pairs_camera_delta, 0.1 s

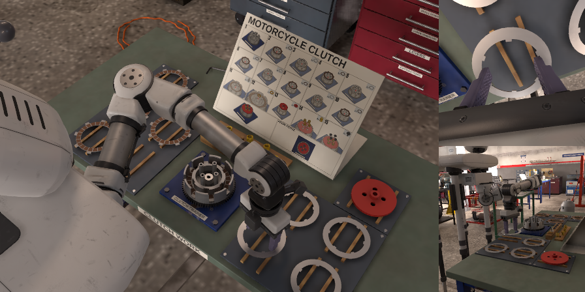R 98 204 1109, 1 65 76, 64 58 -50, 65. Base. Camera 1026, 0 -65 -76

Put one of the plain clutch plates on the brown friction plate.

position x=-24 y=-43 z=-1 rotation rx=+0.2 ry=+1.0 rz=+1.8 grip=+3 | base forward=+0 left=+0 turn_left=+0.0
